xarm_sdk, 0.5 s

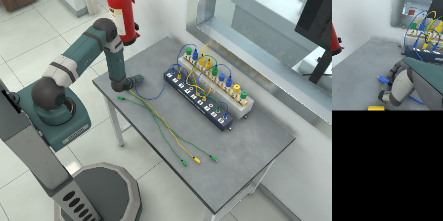R 542 184 797, 17 50 -85, 95 -31 0, 11, tips 18 29 107, 17 66 108, 7 43 74. Base. Camera -70 -766 2125, 38 42 -82, 73 -68 -1
arm.set_servo_cartesian([542.0, 183.5, 797.3, -180.0, -32.1, 71.7])
arm.set_gripper_position(97)
arm.move_thumb(17.6, 28.5, 106.6)
arm.move_index(17.3, 65.6, 108.0)
arm.move_middle(6.5, 43.4, 73.8)
base.move(0.0, 0.0, 0.0)

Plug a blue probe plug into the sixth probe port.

arm.set_servo_cartesian([539.1, 186.3, 796.1, -180.0, -37.8, 68.1])
arm.set_gripper_position(33)
arm.move_thumb(17.6, 33.5, 106.7)
arm.move_index(18.3, 60.6, 108.1)
arm.move_middle(6.5, 43.4, 73.9)
